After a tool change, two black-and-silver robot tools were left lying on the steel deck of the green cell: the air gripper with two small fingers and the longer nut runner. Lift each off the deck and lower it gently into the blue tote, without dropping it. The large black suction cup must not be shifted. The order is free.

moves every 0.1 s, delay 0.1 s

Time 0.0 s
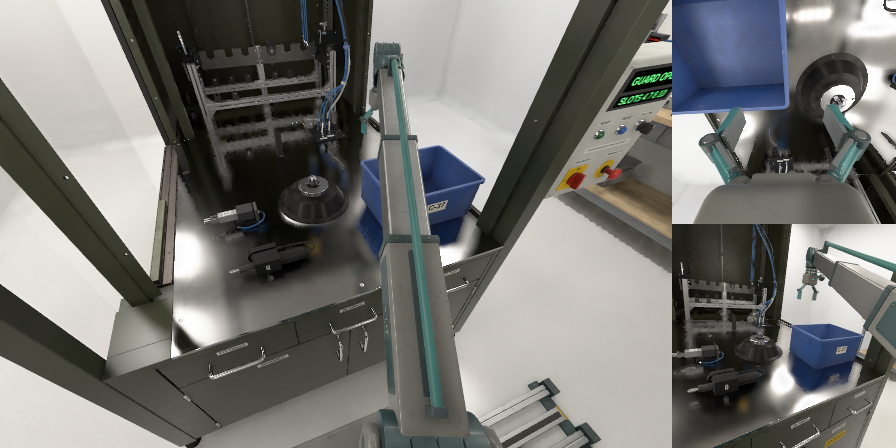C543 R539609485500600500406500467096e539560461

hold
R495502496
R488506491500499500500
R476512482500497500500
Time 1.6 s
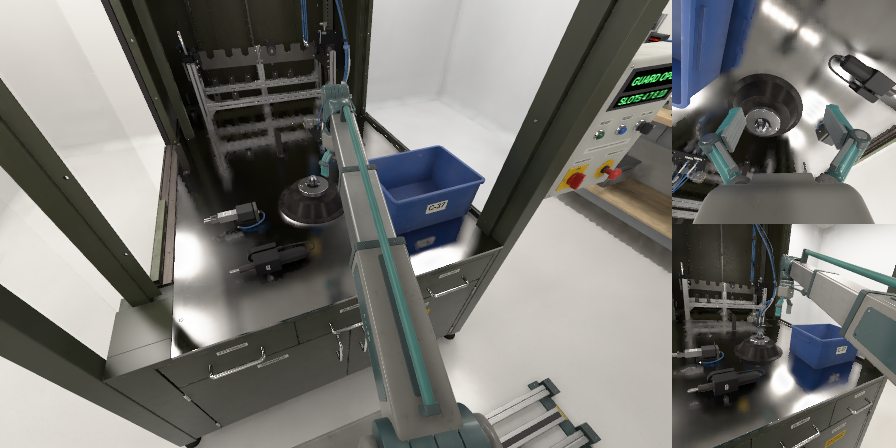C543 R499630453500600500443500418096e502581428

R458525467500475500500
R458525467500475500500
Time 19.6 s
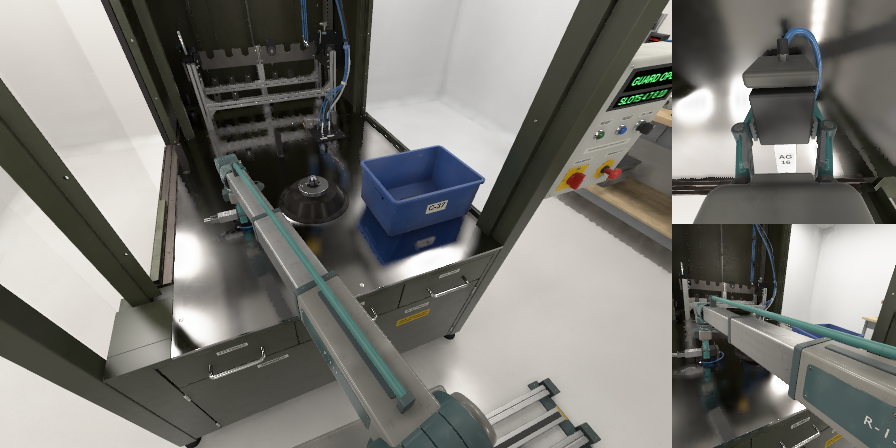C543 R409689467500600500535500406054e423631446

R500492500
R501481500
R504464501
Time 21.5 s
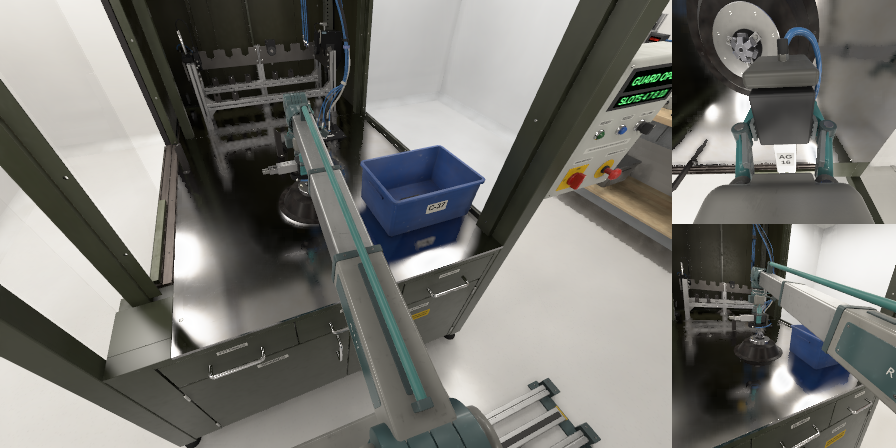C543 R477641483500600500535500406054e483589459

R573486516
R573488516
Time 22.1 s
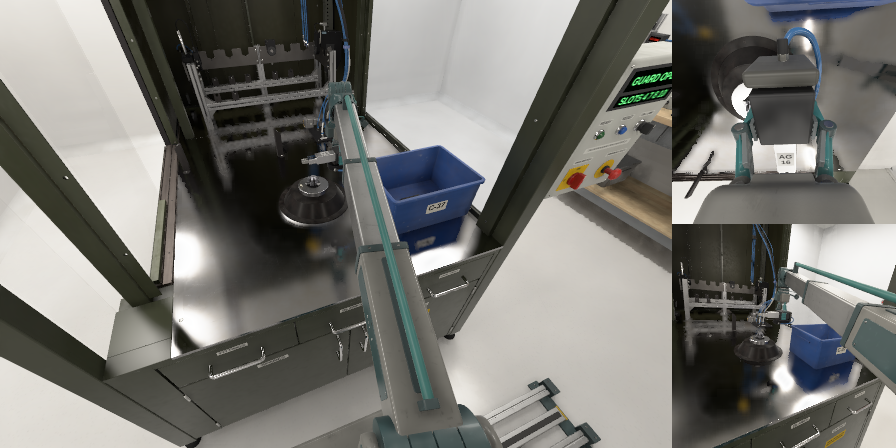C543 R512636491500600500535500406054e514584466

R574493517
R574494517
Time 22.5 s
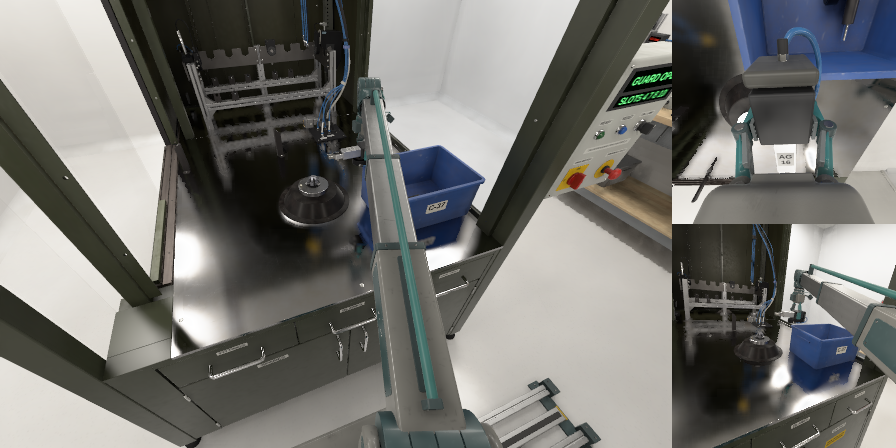C543 R535635497500600500536500407054e535583472

R574498516
R573499516
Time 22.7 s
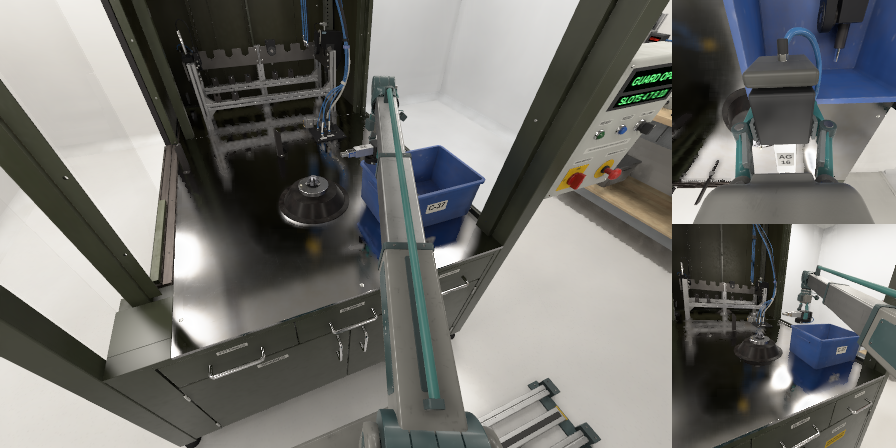C543 R547635499500600500536500407054e546583475

R573499517
R571500516
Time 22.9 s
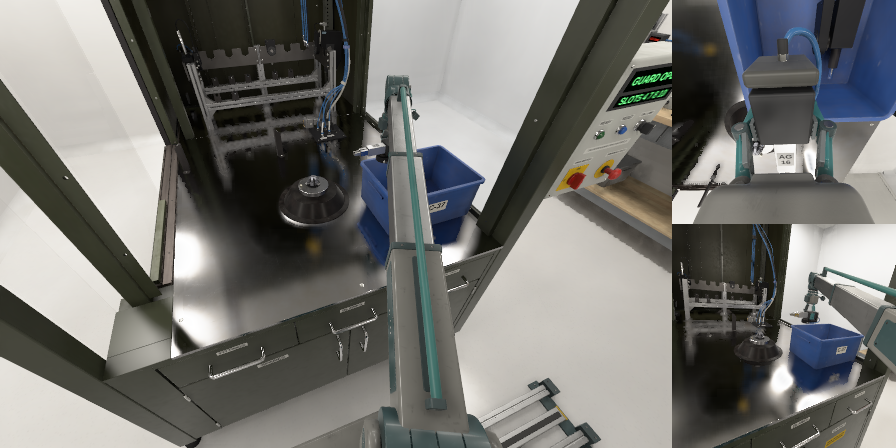C543 R559635502500600500536500407054e556583477

R566500515
R555500512
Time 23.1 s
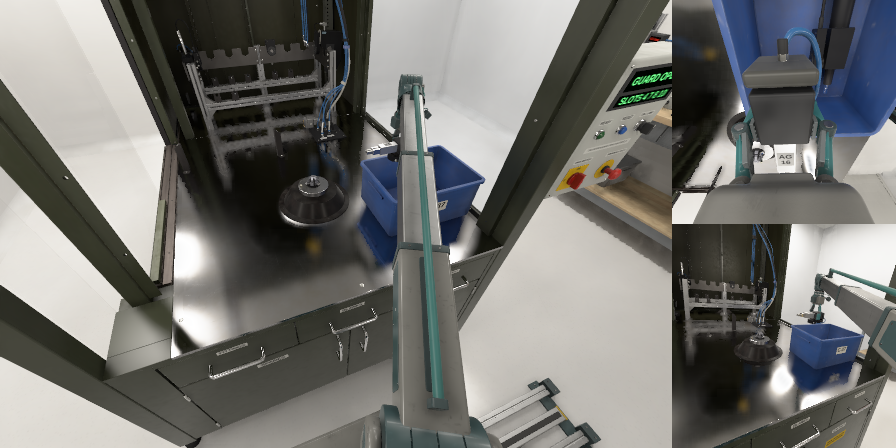C543 R570635504500600500536500407054e566583480

R541500510
R525499506
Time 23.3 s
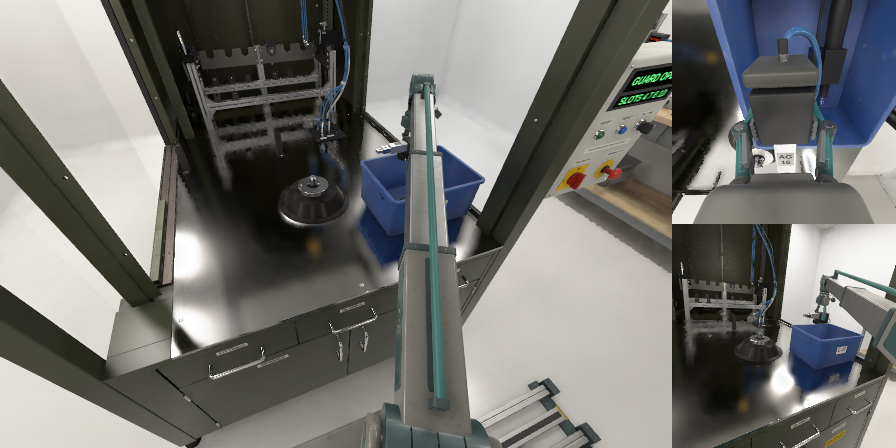C543 R578636506500600500536500407054e573584482

hold
hold
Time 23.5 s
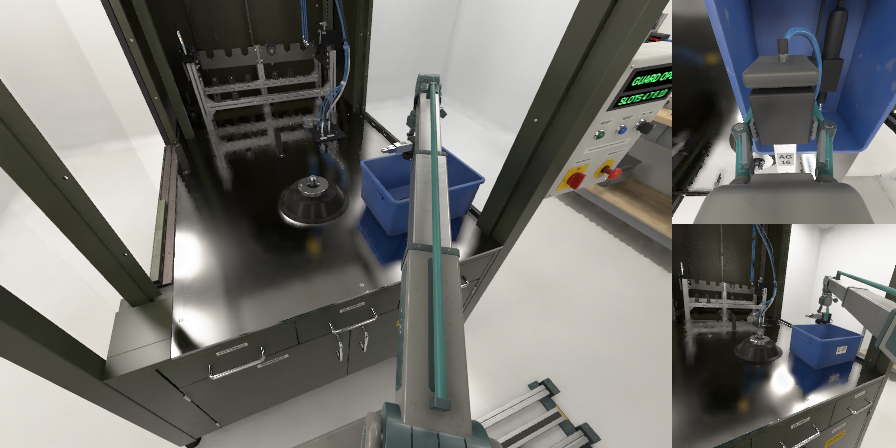C543 R580636507500600500536500407054e576584483

hold
hold
R500506499
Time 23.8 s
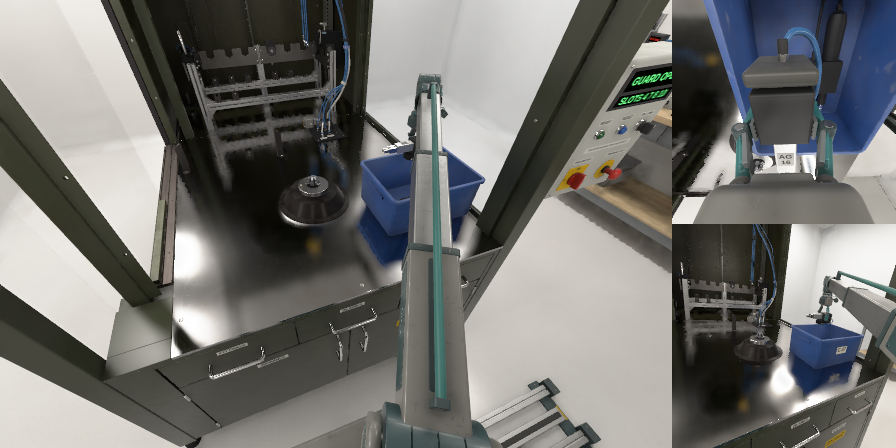C543 R581636507500600500536500407054e576584483

R500515499
R500529499
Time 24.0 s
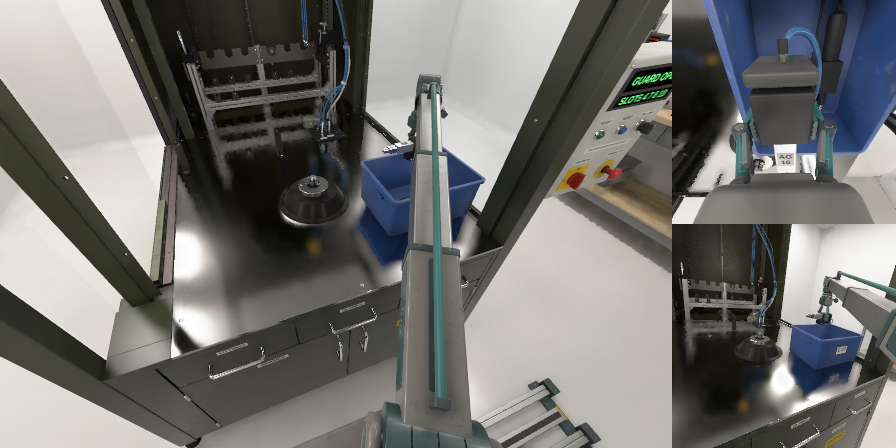C543 R581638507500600500536500407054e576585483

R500539500
R500550500
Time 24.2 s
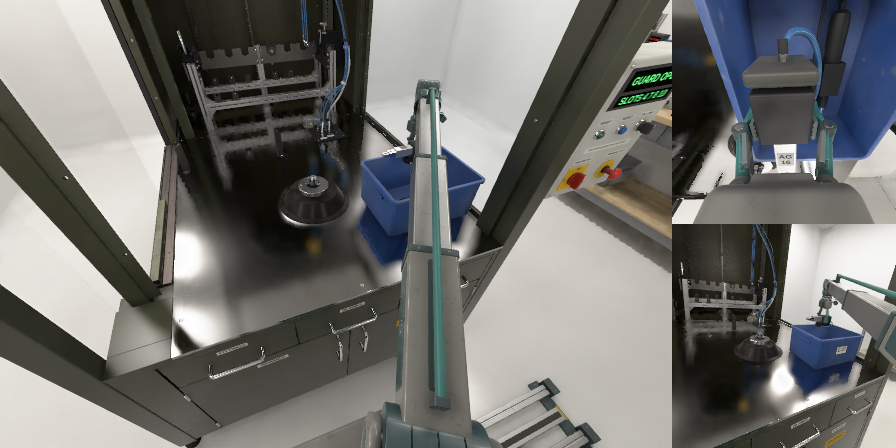C543 R581644507500600500536500407054e576591483

R500558499
R500563499
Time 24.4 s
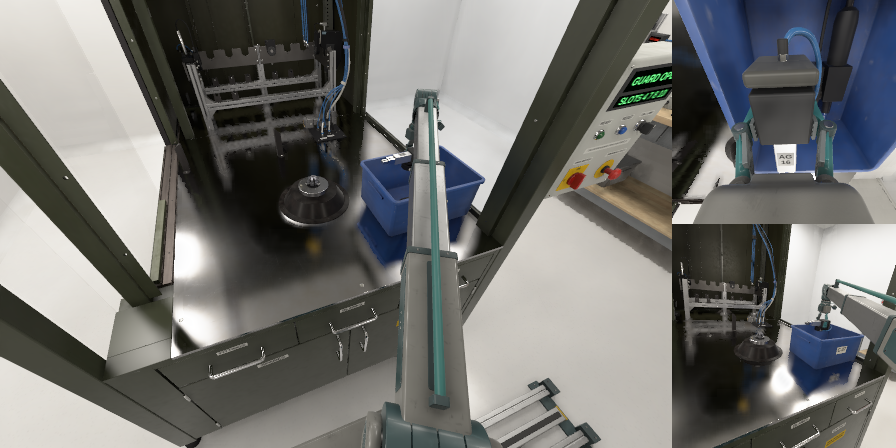C543 R581653507500600500536500407054e576599483

R500564499
R500562500
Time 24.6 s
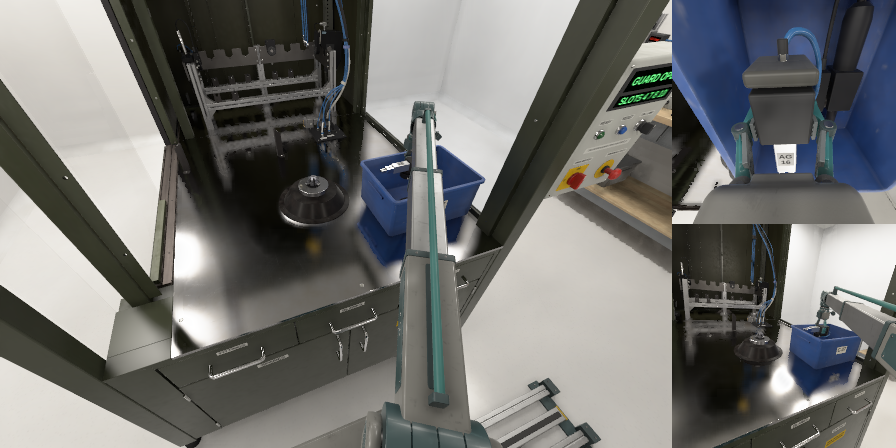C543 R581664507500600500536500407054e576609482

R500558500
R500550499
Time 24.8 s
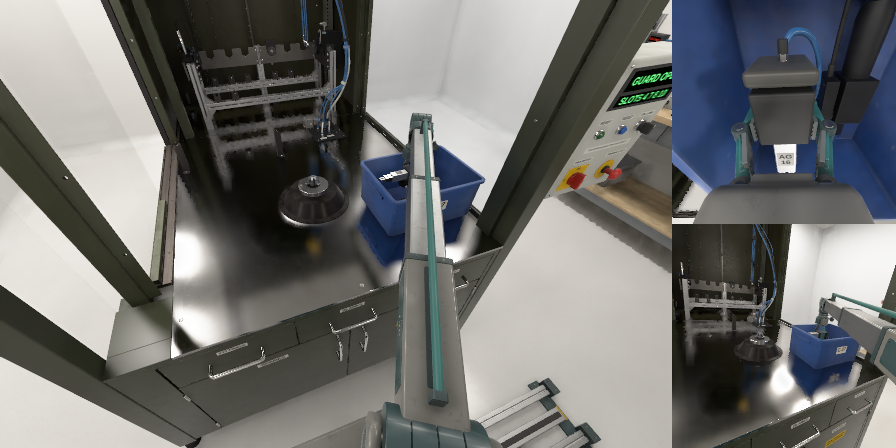C543 R581674507500600500536500407054e576618482

R500541499
R500529499
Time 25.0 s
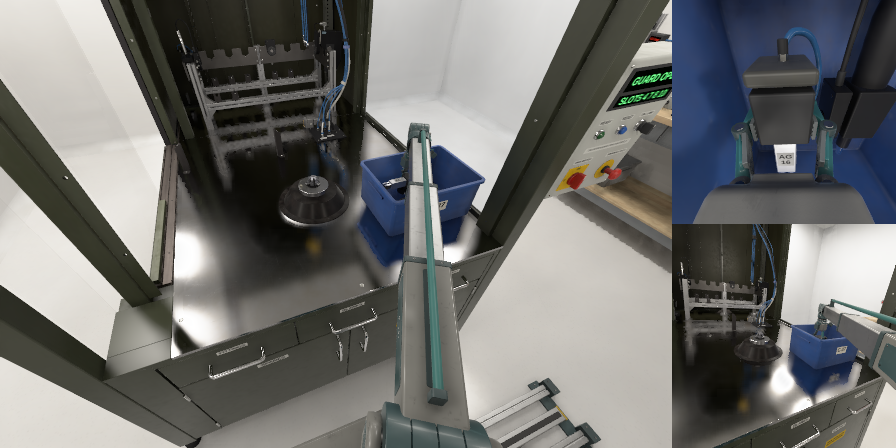C543 R581682507500600500536500407054e576625482

R500520499
R500512500
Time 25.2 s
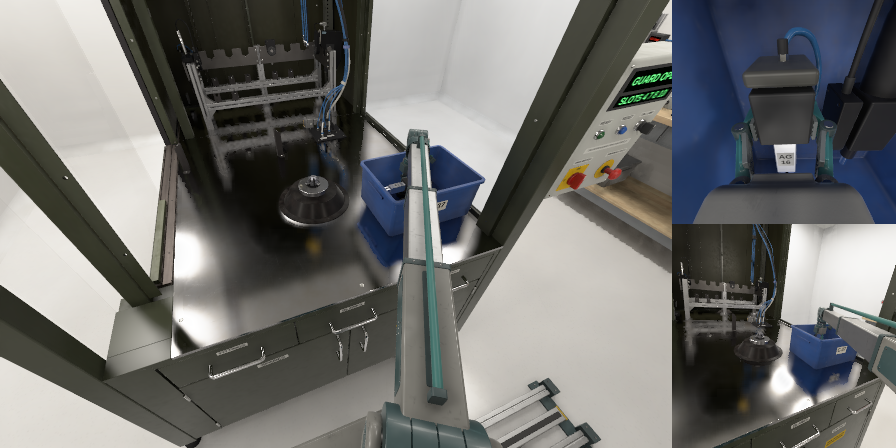C543 R581686507500600500536500407054e576629482

R500508500
R500504500
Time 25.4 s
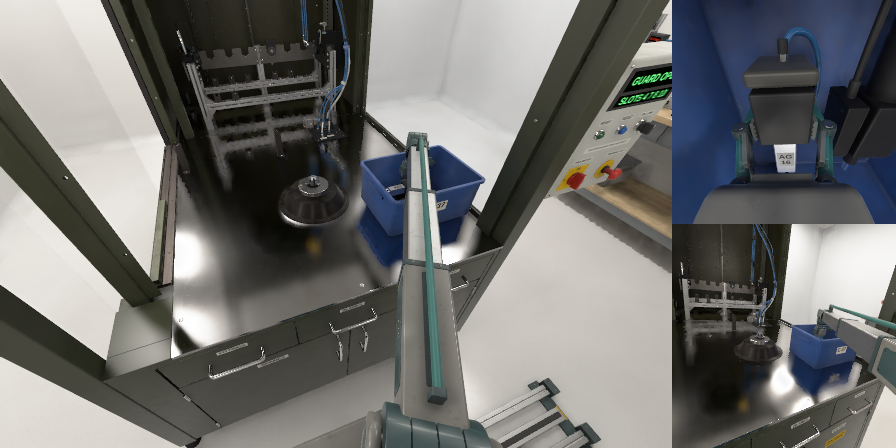C543 R581688507500600500536500407054e576630482

hold
hold
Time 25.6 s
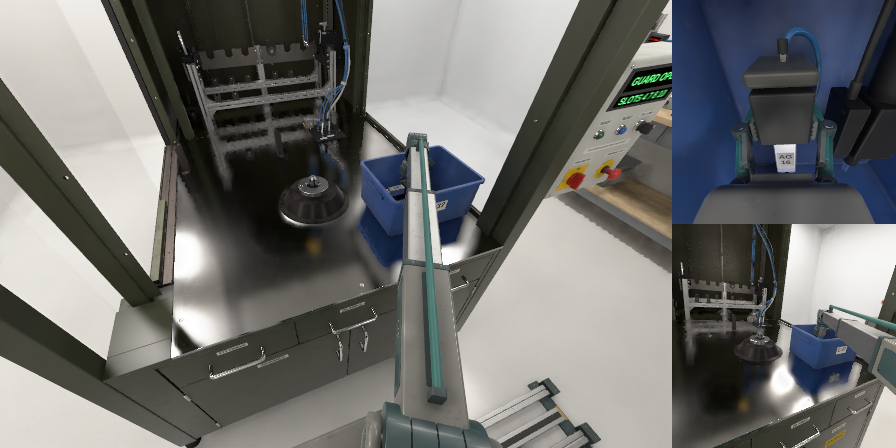C543 R581688507500600500536500407054e576630483

R500500500
R500501500500500500518
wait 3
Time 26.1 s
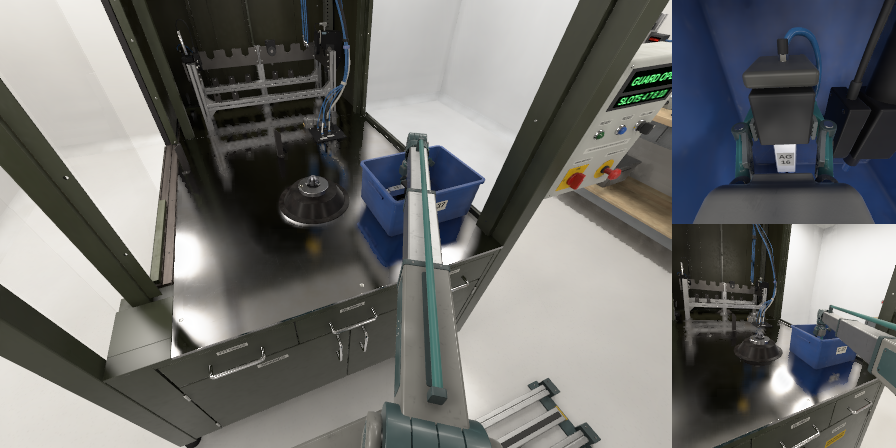C543 R581688507500600500536500407056e576631483

hold
hold
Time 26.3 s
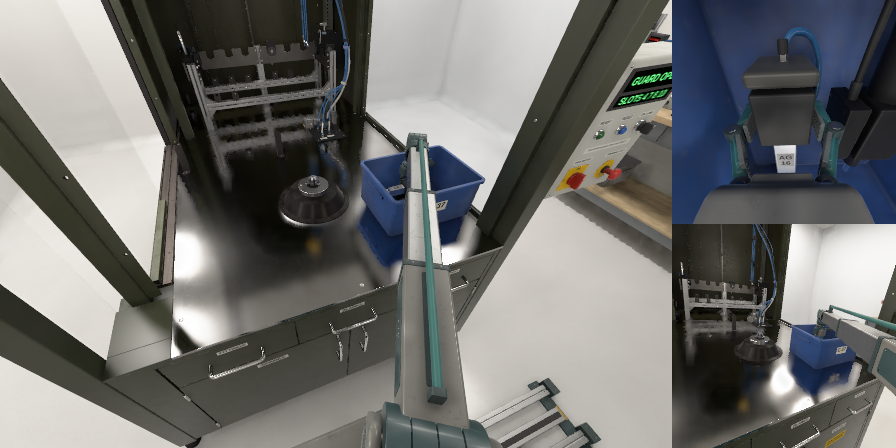C543 R581688507500600500536500407072e576631483

R499498500
R500491500
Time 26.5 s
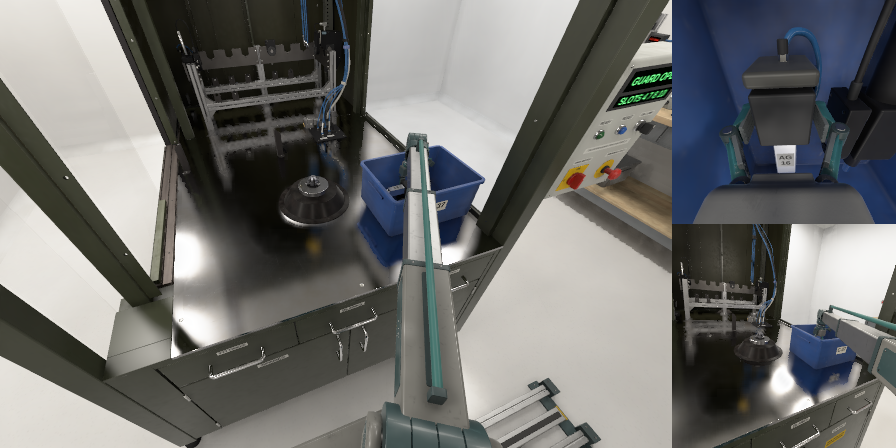C543 R581688507500600500536500407072e576631483

R500480500
R500467500
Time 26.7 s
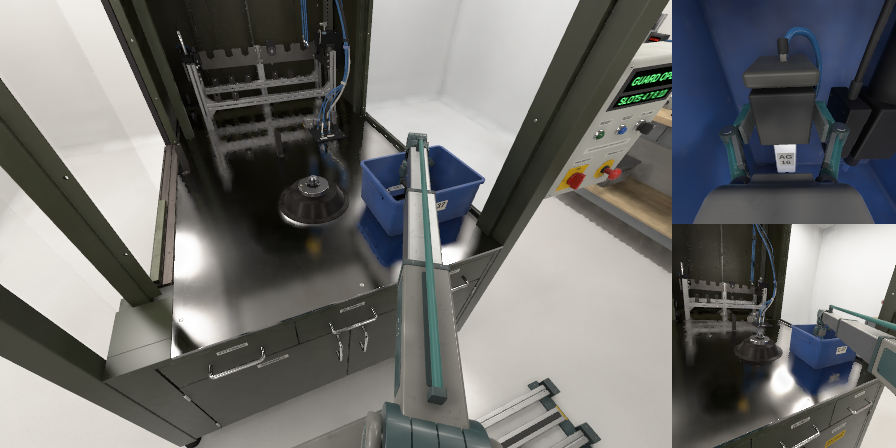C543 R581687507500600500536500407072e576629483

R500455499
R500445499
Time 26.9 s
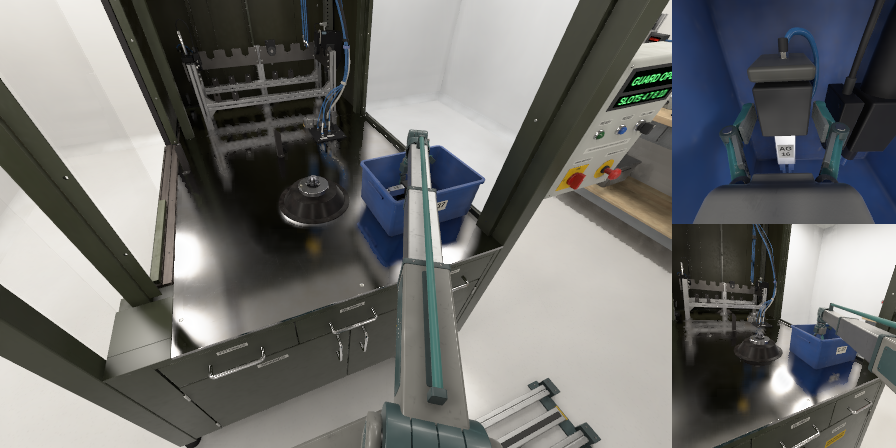C543 R581681507500600500536500407072e576623483

R500438500
R500434500
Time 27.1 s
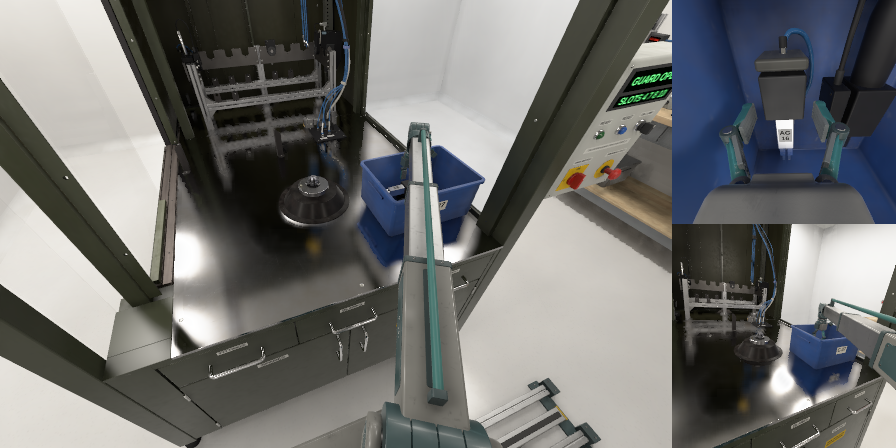C543 R581673507500600500536500407072e576614482

R500433500500500500524
R500433500
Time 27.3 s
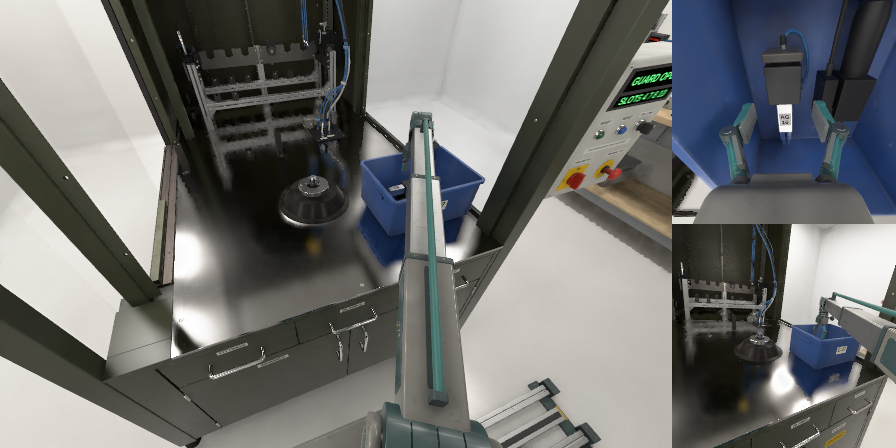C543 R581662507500600500536500407072e576605483

R500433500
R500437500
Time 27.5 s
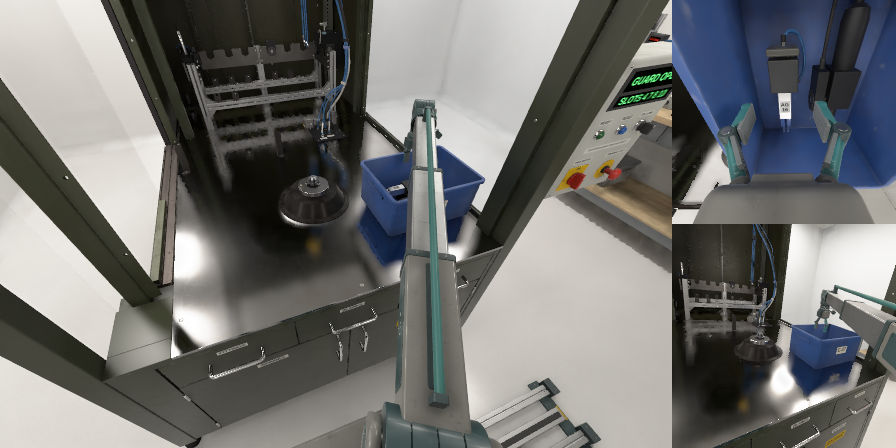C543 R581651507500600501536500407084e576595483

R500443500
R500454500
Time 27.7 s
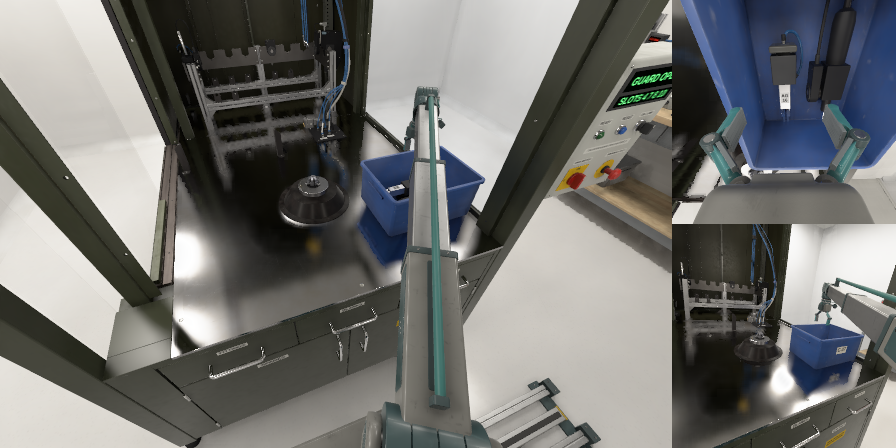C543 R581639507500600500536500407096e576586483

R500465500
R500479500
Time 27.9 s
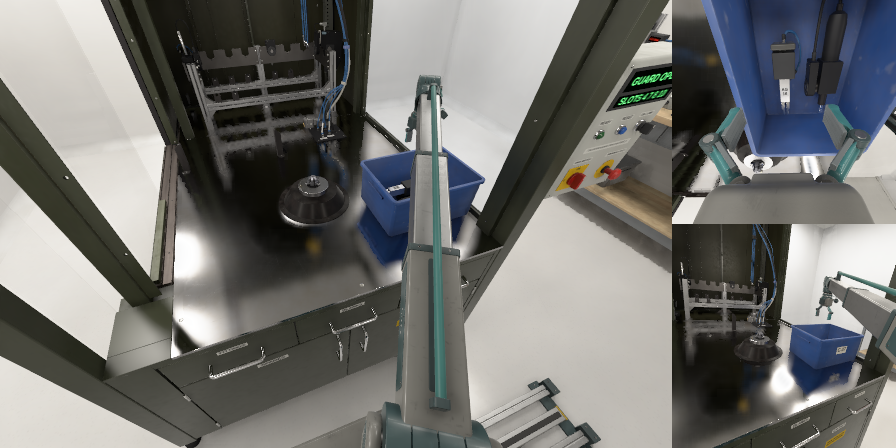C543 R581633507500600500536500407096e576580483

hold
hold
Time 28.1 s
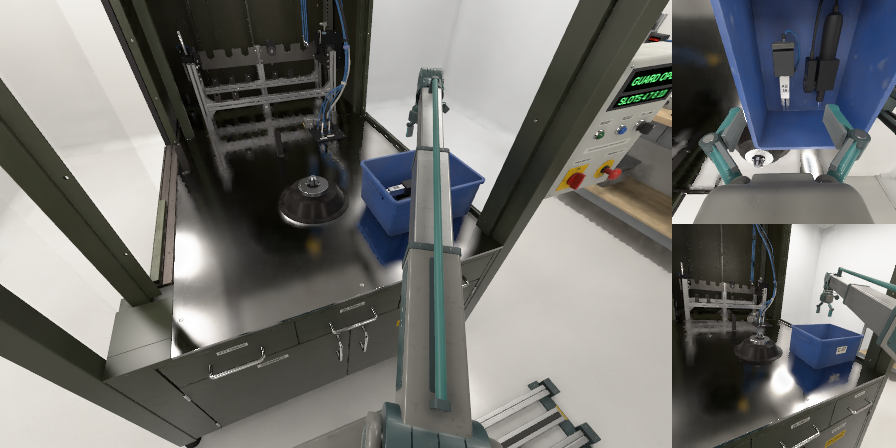C543 R581630507500600500536500407096e576578483

hold
hold
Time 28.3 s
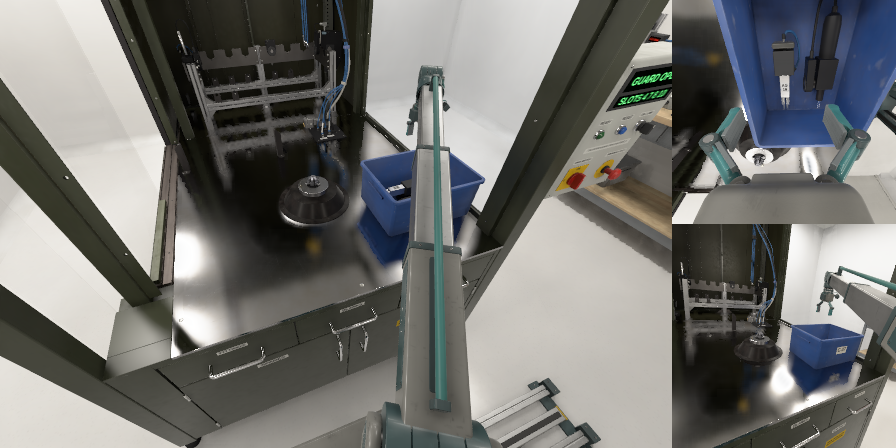C543 R581630507500600500536500407096e576578483

hold
hold
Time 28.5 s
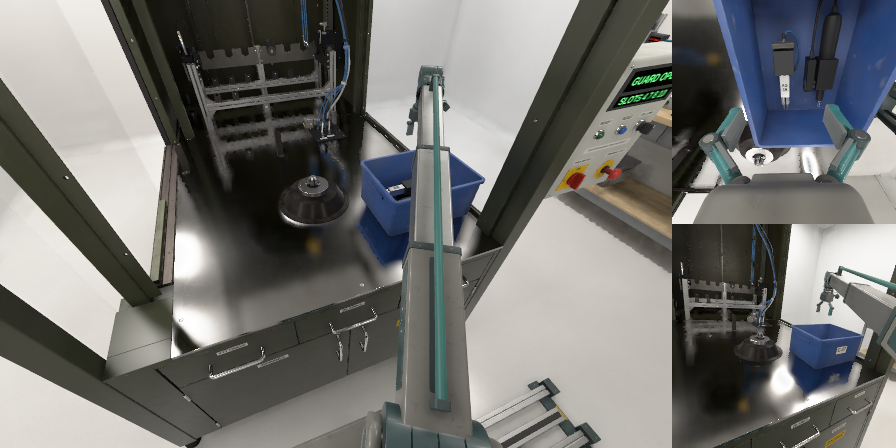C543 R581630507500600500536500407096e576578483

hold
hold
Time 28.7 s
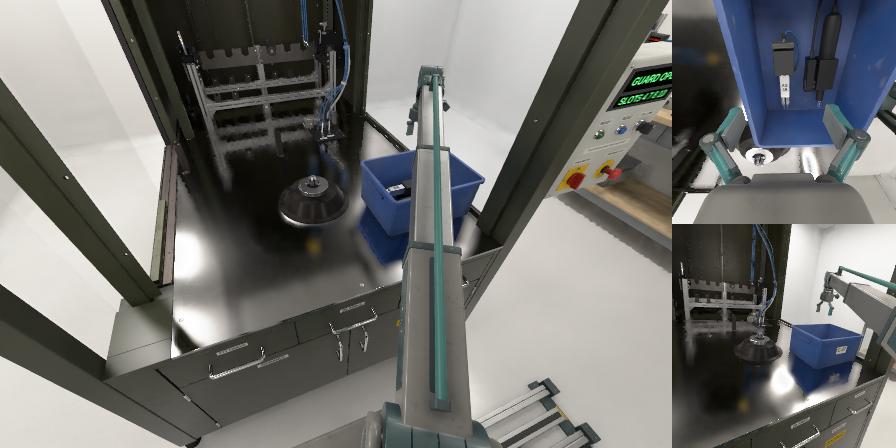C543 R581630507500600500536500407096e576578483

hold
hold
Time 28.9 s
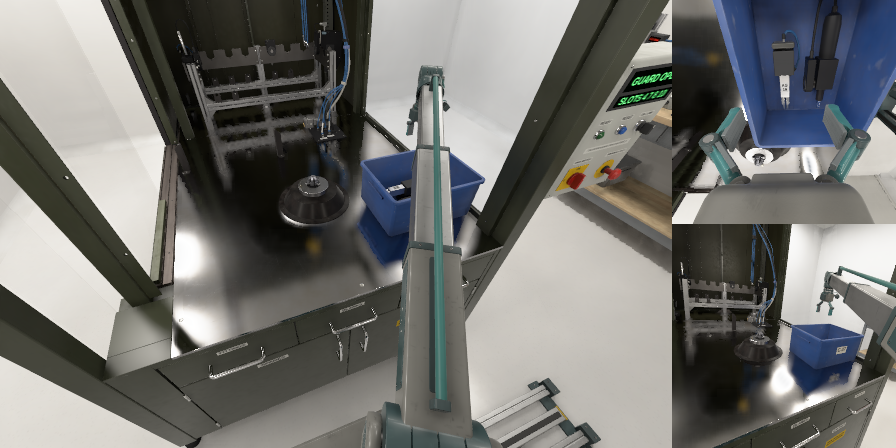C543 R581630507500600500536500407096e576578483

done
